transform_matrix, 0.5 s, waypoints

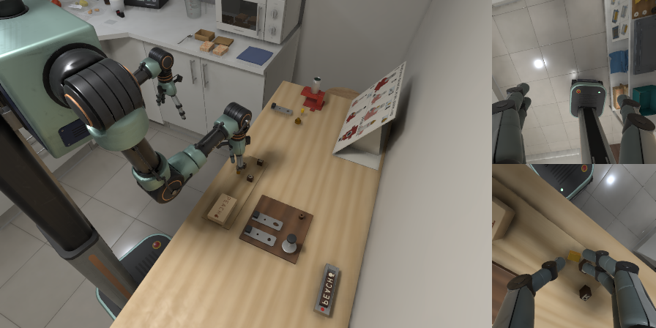R 443 -222 961, 0 0 -100, 58 81 0, 25, tips 0 -21 145, 12 20 146, -12 20 146. L 474 186 989, 0 0 -100, 0 -100 0, 126, tips 0 75 145, 12 -74 147, -12 -74 147. Base. Camera -91 -688 1789, 51 40 -76, 65 -76 3
right matrix: -0.814 0.581 -0.003 0.443 0.581 0.814 0.001 -0.222 0.003 -0.001 -1.000 0.961; gripper: 0.025; thumb: 0.000 -0.021 0.145; index: 0.012 0.020 0.146; middle: -0.012 0.020 0.146
left matrix: 1.000 0.000 -0.002 0.474 0.000 -1.000 0.000 0.186 -0.002 0.000 -1.000 0.989; gripper: 0.126; thumb: 0.000 0.075 0.145; index: 0.012 -0.074 0.147; middle: -0.012 -0.074 0.147
base: 0.000 0.000 0.000

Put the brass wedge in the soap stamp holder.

right matrix: -0.809 0.588 0.004 0.444 0.588 0.809 0.004 -0.224 -0.001 0.005 -1.000 0.942; gripper: 0.024; thumb: 0.000 -0.021 0.144; index: 0.012 0.021 0.146
left matrix: 1.000 0.000 -0.001 0.474 0.000 -1.000 0.000 0.186 -0.001 0.000 -1.000 0.989
